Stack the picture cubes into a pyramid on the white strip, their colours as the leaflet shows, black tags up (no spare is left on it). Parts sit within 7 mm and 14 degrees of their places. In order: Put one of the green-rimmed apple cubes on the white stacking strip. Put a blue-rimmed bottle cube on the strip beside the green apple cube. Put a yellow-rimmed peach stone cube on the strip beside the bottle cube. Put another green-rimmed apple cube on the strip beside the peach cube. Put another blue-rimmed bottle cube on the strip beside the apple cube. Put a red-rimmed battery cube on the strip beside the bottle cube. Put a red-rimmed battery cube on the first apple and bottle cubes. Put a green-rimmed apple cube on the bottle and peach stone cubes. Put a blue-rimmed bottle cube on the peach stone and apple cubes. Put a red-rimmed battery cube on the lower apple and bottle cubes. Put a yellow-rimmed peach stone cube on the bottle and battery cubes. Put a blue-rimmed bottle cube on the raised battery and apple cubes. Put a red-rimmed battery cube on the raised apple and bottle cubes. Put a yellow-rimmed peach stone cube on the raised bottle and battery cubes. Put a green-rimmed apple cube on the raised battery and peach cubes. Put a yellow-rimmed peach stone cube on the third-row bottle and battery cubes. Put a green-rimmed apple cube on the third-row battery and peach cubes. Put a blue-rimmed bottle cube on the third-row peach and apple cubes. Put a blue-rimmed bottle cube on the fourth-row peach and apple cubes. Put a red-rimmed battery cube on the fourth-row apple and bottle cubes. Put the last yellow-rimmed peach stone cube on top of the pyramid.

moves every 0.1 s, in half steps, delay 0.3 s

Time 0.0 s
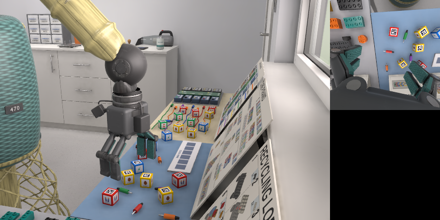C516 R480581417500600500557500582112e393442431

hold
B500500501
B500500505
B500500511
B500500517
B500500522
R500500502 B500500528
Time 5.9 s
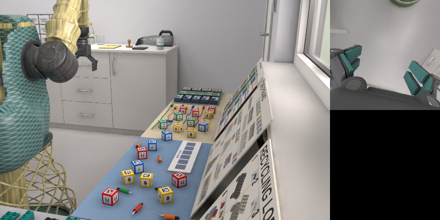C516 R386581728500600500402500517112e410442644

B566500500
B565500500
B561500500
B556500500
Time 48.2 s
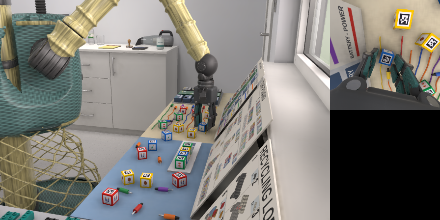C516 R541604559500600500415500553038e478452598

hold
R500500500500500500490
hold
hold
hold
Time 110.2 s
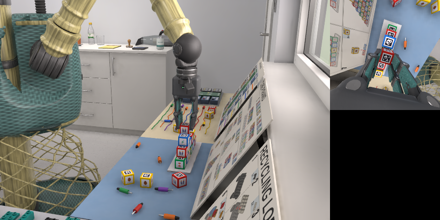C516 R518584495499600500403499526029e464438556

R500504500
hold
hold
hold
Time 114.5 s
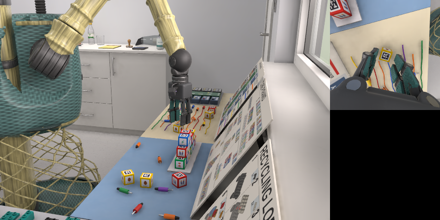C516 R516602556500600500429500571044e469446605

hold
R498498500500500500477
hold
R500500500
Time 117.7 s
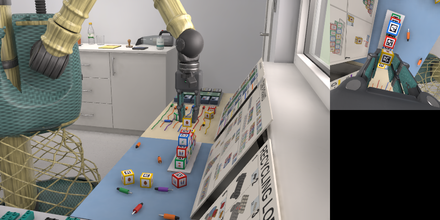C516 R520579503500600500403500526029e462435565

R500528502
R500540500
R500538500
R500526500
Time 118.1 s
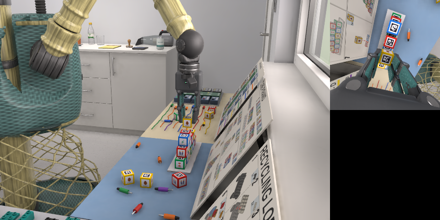C516 R520581503500600500403500525029e463436564

R498514502e510508497
R498508500500500500515
hold
hold
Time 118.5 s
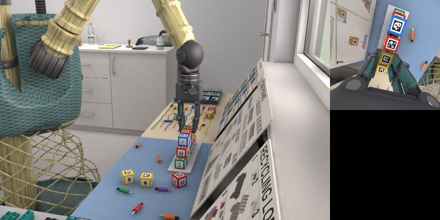C516 R520588503500600500403500525029e466438561

hold
hold
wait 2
R500482500
R498462502
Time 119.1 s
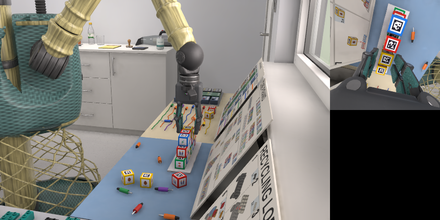C516 R520588503500600500403500525044e467439561

R497440512
R498426524500496500500e459470547
R497436544500490500500e460472553
R497462566500486500500e465478551
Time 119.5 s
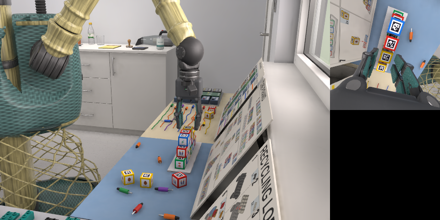C516 R520583503500600500403500525044e465437562

R496492584500484500500e473484550
R495514597500480500500e481492545
R495524605500478502500e487496543
R493528605500480502500e491498541
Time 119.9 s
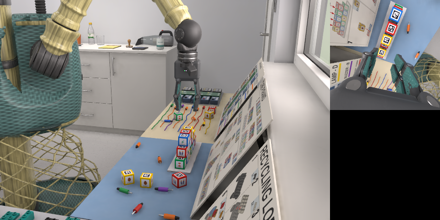C516 R519572515500600500401500517044e456431573

R493530603502480500500e491498539
R493530603502478500500e493500537
R495530605502478500500e493502537
R495530607502478500500e495504536
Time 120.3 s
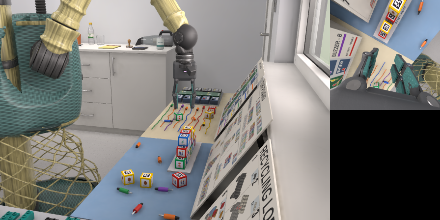C516 R518578540500600499400500499044e452430586

R493530607502480500500e497506536
R493528605502480500500e497506536
R493528601502480500500e499508536
R493530603502480500500e501510538
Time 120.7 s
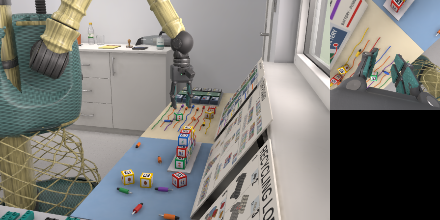C516 R517584561500600499401500485044e451431593

R495530599502480500500e505512536
R496530586502482500500e506514530
R498530556502488500500
R500528528
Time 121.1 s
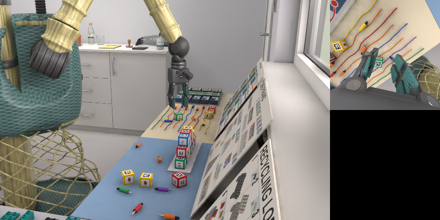C516 R515592586500600499405499468044e451434606

R501516510502498500500
hold
R500498500
hold
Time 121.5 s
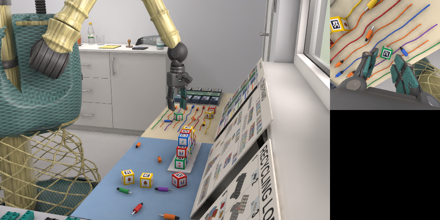C516 R515597594500600499407499462044e454437609

hold
R500500498
hold
R500500498
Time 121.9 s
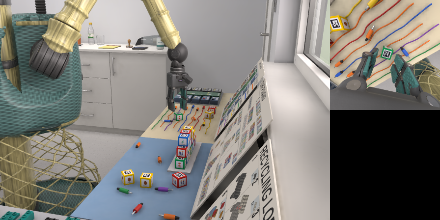C516 R515597594500600500407500462044e454437608

hold
hold
R498514498
R498530496
R500534498
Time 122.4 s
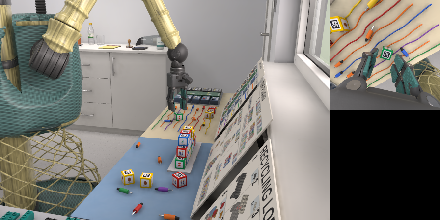C516 R515597594500600500407500462044e454437608

R500526500
R498512500
hold
hold
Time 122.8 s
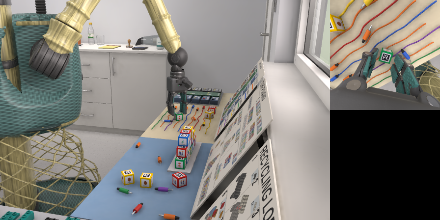C516 R515602593500600500407500462044e459439606

R500500502500500500477
hold
hold
hold
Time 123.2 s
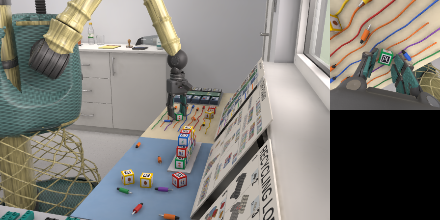C516 R514604593500600500407500462044e460440606

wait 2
R500500500500500500490
hold
R500500502
hold
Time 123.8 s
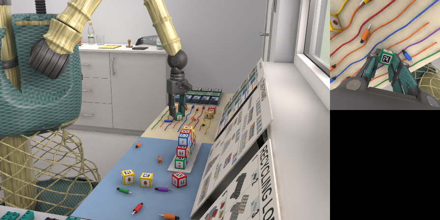C516 R514604593500600500407500462029e460440606

hold
hold
hold
hold
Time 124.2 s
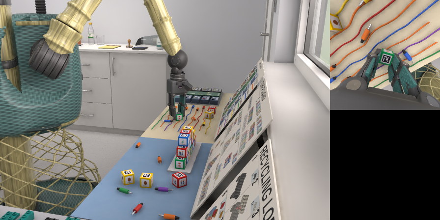C516 R515604593500600500407500462029e460440606

R500484494
R501468484500504500500e476484502
R505456454500512500500e475480490
R507458423500518500500e482480471
R509464405500520500500e491482461
R511468399498522500500e497488462
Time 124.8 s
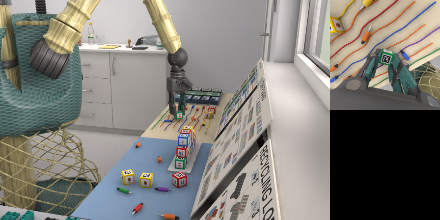C516 R515599591500600500407500465029e456437605

R511468397498524500500e501490464
R511468395498524500500e502492466
R509468393498524500500e503494464
R509470395498524500500e506498466
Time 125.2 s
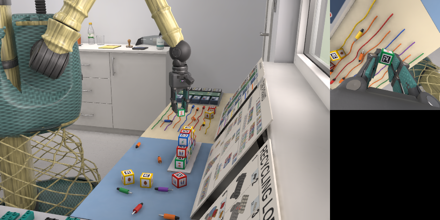C516 R517592572500600501403500478029e455434597

R509470395498524500500e508500467
R509470395498524500500e510502467
R511468395498524500500e512502467
R509470397498524500500e514504467
